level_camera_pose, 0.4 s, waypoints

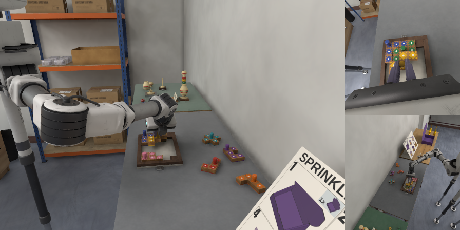R -67 431 896, -18 76 62, 96 1 27, 15. Base. Camera 507, 0 36 93, 100 1 0
R483608474482576562596501527015 B500500500

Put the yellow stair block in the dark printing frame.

R483610474482576562596501527000
